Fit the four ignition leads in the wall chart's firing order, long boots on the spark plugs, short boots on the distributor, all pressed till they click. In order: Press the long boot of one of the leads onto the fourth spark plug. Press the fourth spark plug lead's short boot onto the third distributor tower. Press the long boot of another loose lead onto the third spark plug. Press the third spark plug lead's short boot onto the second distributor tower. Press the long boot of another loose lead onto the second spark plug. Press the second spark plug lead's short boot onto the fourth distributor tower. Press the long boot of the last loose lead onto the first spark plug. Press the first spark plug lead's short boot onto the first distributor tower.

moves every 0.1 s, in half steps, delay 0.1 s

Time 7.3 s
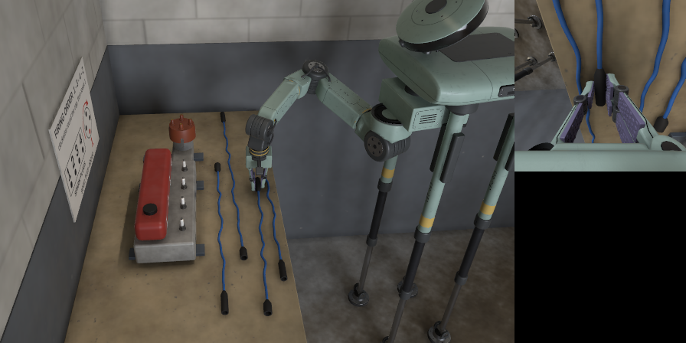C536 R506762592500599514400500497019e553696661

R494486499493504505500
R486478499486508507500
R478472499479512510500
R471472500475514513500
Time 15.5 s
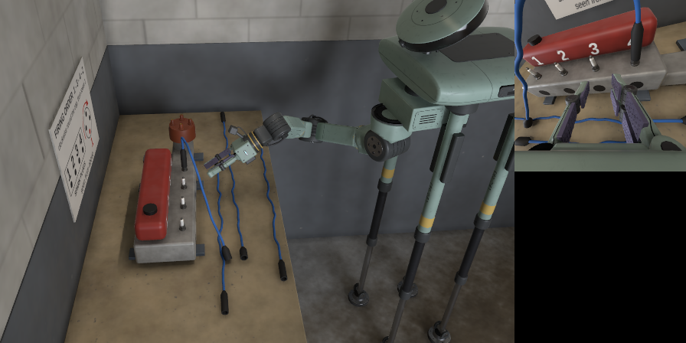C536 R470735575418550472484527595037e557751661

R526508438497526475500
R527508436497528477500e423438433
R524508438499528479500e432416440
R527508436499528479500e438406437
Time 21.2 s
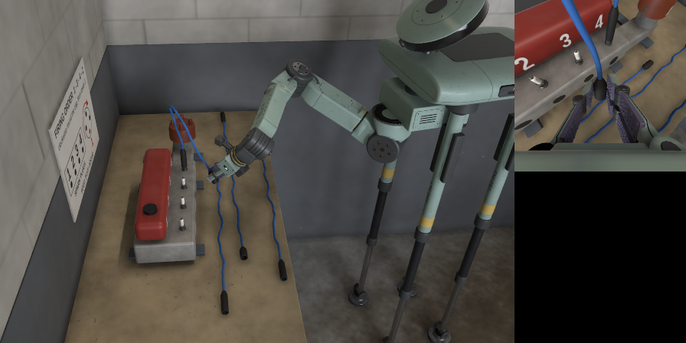C536 R472730566446573541554493584021e534679624

R470458590517488508500e533500565
R468456589514492511500e531512564
R464460588511494513500e534506559
R458464587509498514500e531514554
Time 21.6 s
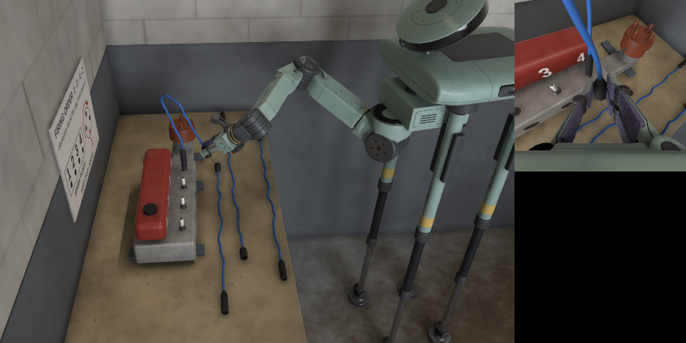C536 R466722583438566543548488587021e541680639

R455464588506502518500e525526551
R452472586504508519500e522520540
R447474589501512521500e520512531
R444480584501514521500
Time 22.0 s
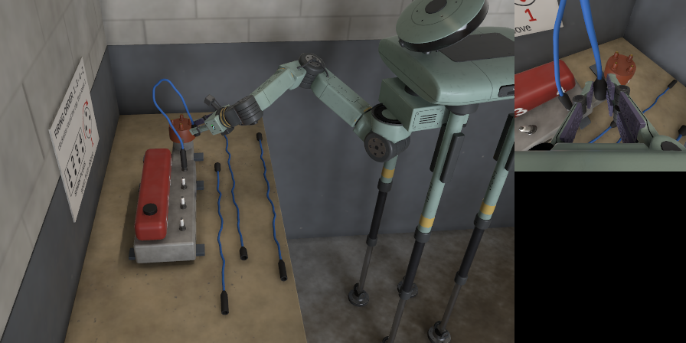C536 R456714603432556547550489586021e547684650

R440488583501514523500
R436496582503514523500
R438504574503514521500
R443514561504510517500
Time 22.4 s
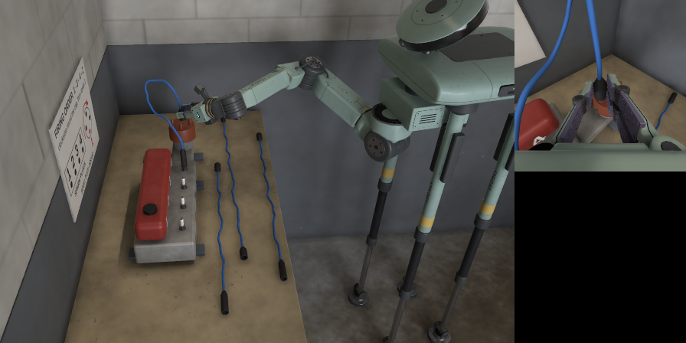C536 R442711623429542556562498579021e549687653

R455522543506504512500
R473520527505502507500
R487514511
R495506503502500502500
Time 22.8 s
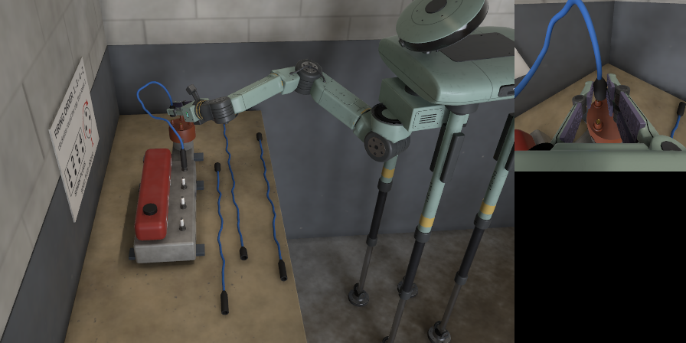C536 R433715632429535561565500576021e547692653

R498502500
hold
hold
hold
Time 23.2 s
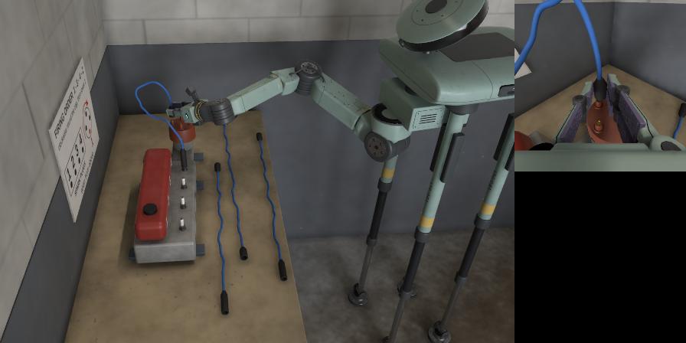C536 R433715632428534561565500576021e546692653

hold
R500504500
R500508498
R500514498
R498518498
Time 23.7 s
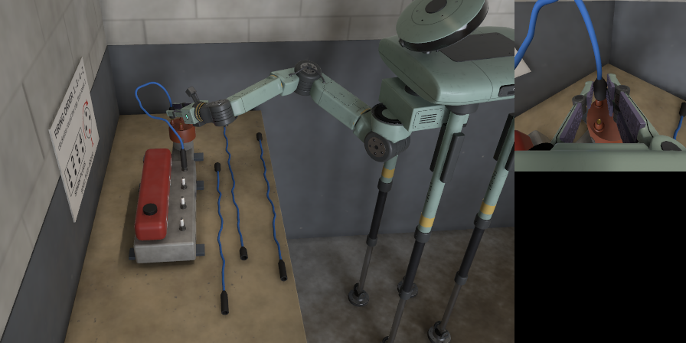C536 R433717632428534561565500576021e546693653

R498522500
R500524500
R502524500
R501524504
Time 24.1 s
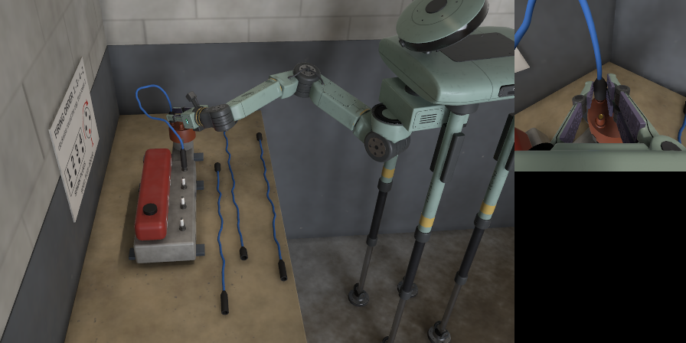C536 R433721632428534560564500577021e546695653

R501522504
R501524504
hold
hold
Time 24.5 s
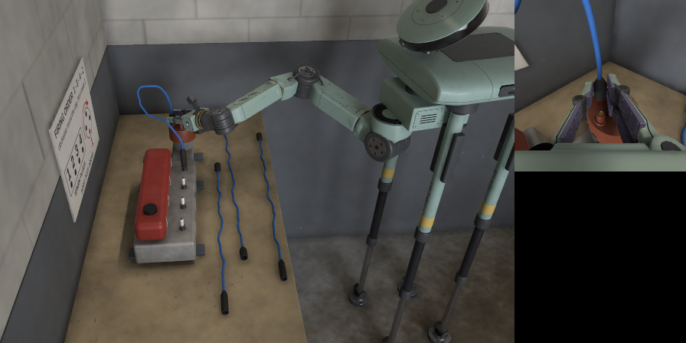C536 R433722632427533560564501577021e545696654

hold
hold
hold
R501506504
R501496504
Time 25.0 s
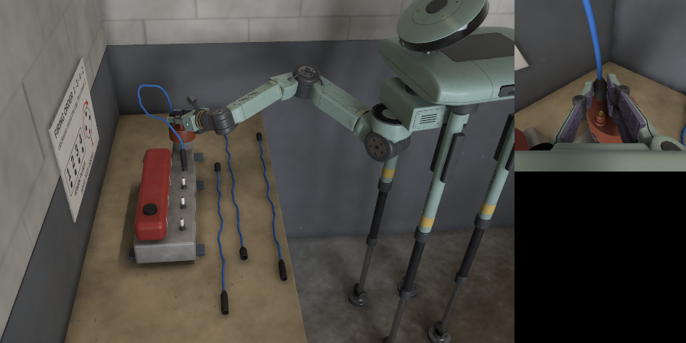C536 R433722632427533560564501577021e545696654

R501494504
hold
hold
hold
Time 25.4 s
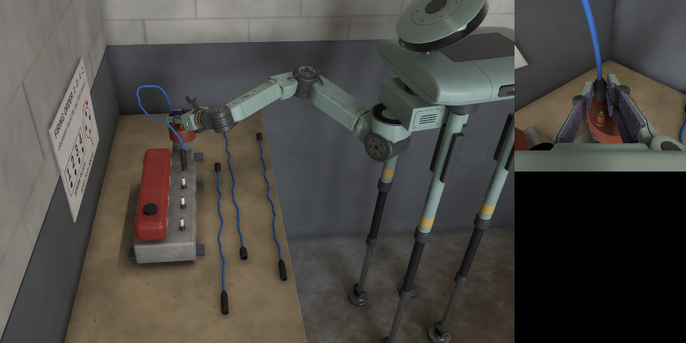C536 R433722632428535560564500577021e546696654

hold
R502498502502502500514
R501502504502502500509
hold
hold
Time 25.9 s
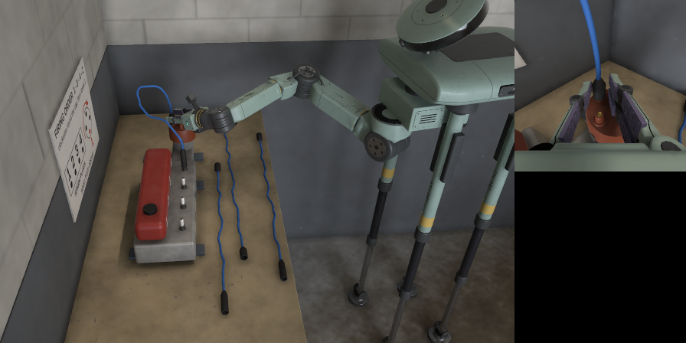C536 R433722632429534561565500576031e545696654

hold
R500500498
hold
hold
hold
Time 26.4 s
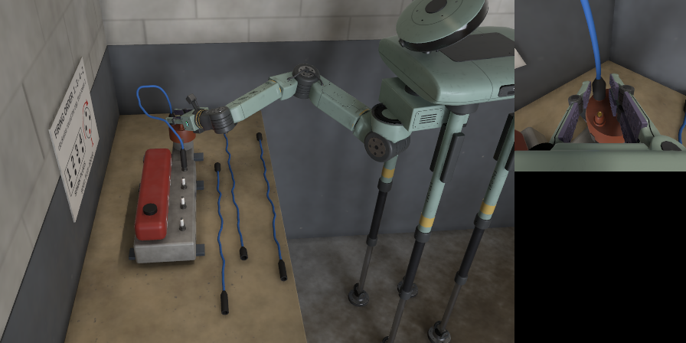C536 R433723632429534561565500576030e545696653

R505496497
R510492494
R517486487
R525478479
R536474467496502499500e507474495
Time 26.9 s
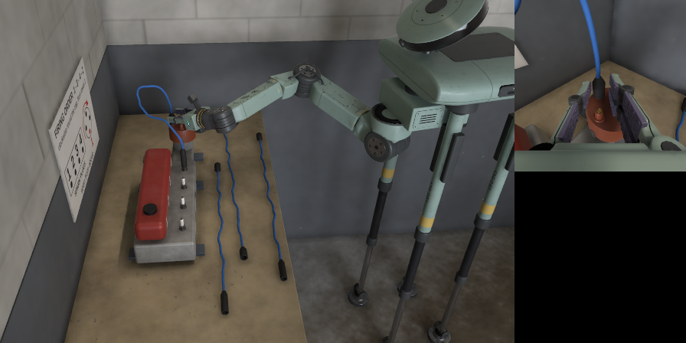C536 R435721630428534561565500576030e546695654

R545476455493504496500
R556484441487504493500
R563492428484506490500
R566502418480508489500
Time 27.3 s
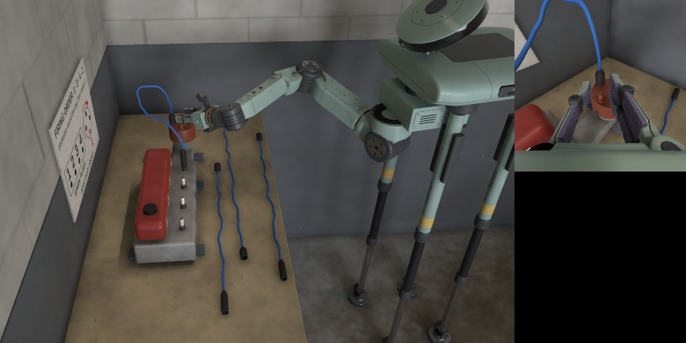C536 R445716621430539560566503575030e547690653

R563510414478508489506
R557518410476508488500
R552522405474508486500e467498456
R544524405474508486500e472482451
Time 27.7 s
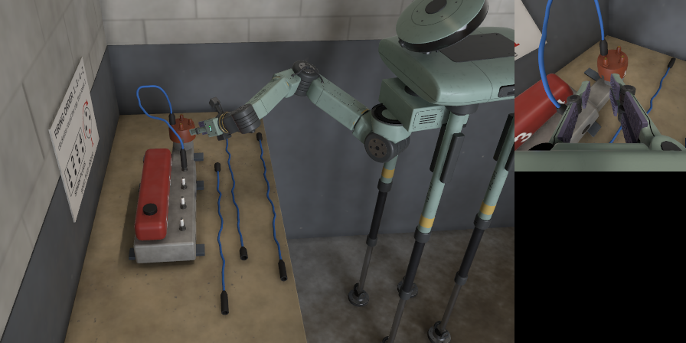C536 R459718602437554556570509571036e542691647

R540526402474508486500e477470446
R537528400473506484500e473486445
R533526397473506484500e468504444
R528528396473508484500e471498438
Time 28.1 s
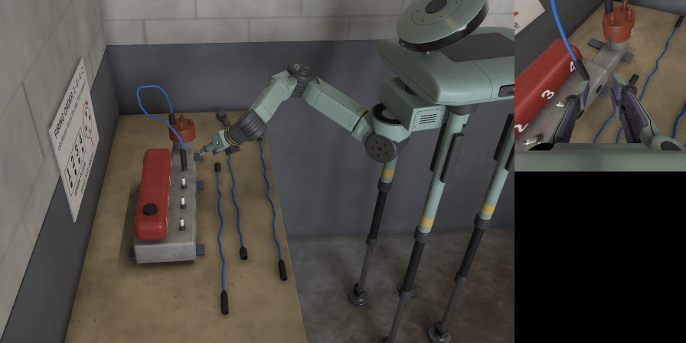C536 R468723581446570547575515564036e536687636

R524528395475508484500e473498437
R522526394475510484500
R517526397475510484500e474510433
R513524396476510486500e482500432
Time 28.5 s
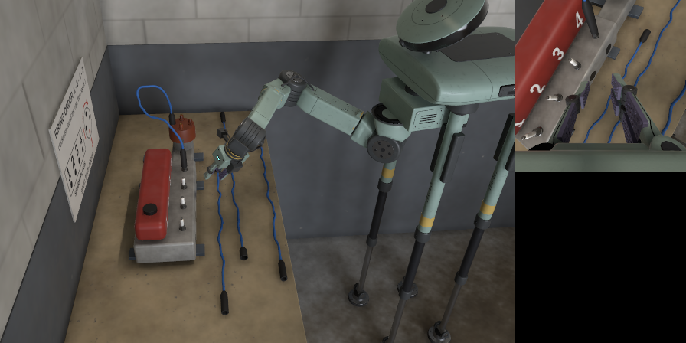C536 R473729558458583536581517556036e529688621

R514522394478512487500e482506426
R512522394479512485500
R509522397479512485500
R509522397478514487500
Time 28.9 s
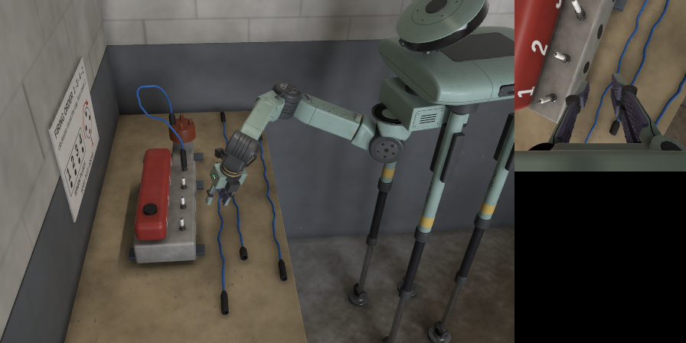C536 R476734535471593524588516545036e525690604

R510522394480516487500
R510522394482516488500
R512522394482516488500
R514522394480516489500
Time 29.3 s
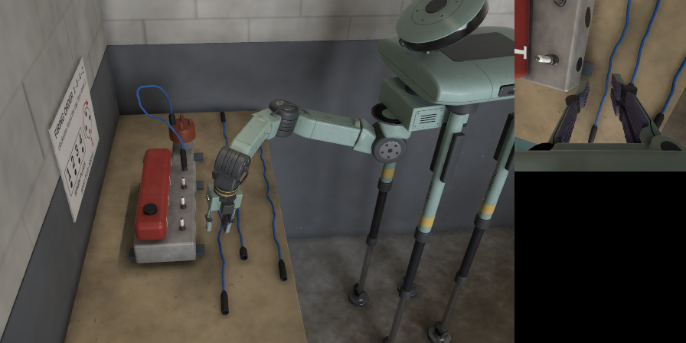C536 R478739512483598513594512532036e523695586

R512522394480516489500
R513524398480516489500
R517526397478516489500
R517526407478514489500
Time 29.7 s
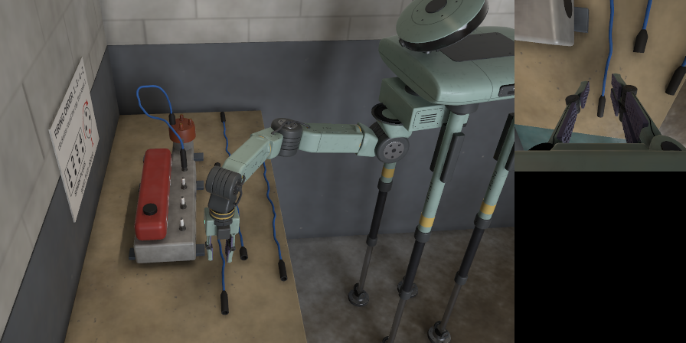C536 R481744489494600501598506519036e526701567

R513526423481512492500
R509522449487510495500
R505516470490506498500
R500506490
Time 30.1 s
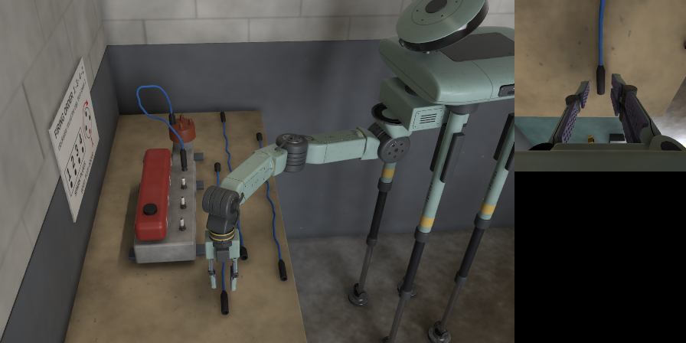C536 R484749473501599489600500509036e529705556

hold
hold
hold
R500508498500498500492
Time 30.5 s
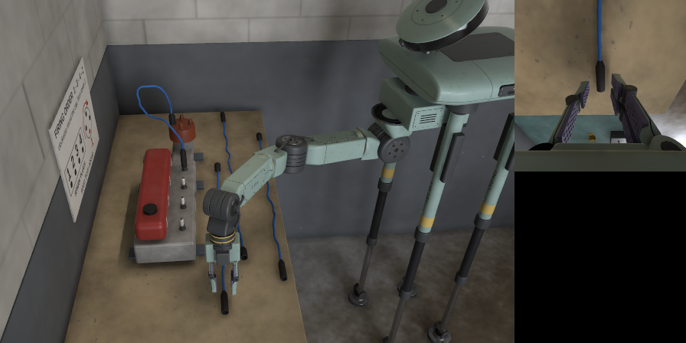C536 R485750470501599486600500508036e529706556

R500520498
R501534496
R499542496
R499540496500498500500
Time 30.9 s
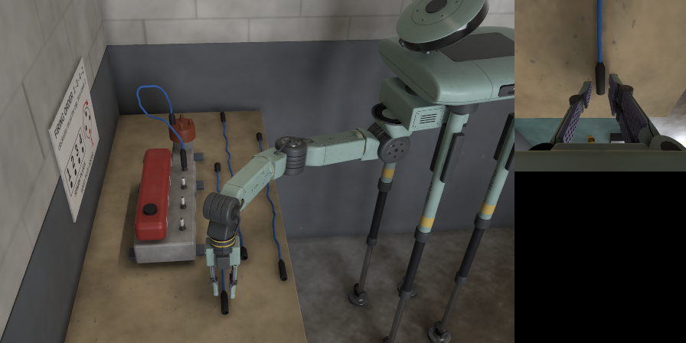C536 R485755470501599486600500508029e529708556

R500532498
R500518498
R500508498
hold
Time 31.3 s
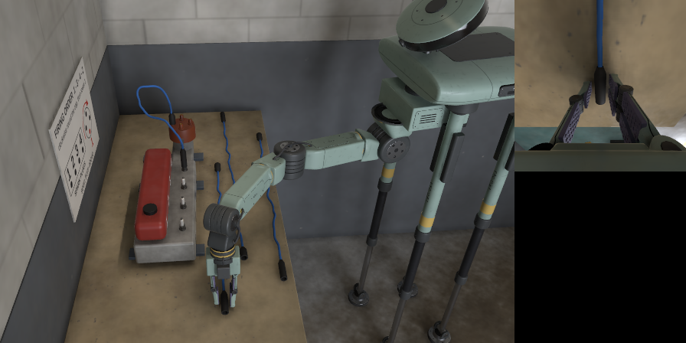C536 R485761469501599486600500509028e528711556

hold
R500500502500500500472
hold
hold
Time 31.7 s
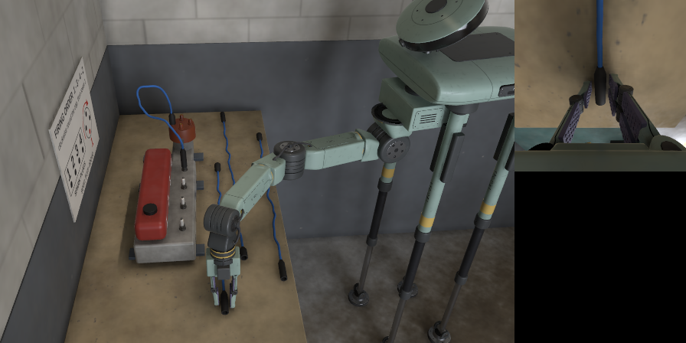C536 R485762469501599486600500509027e528712556

hold
hold
hold
hold
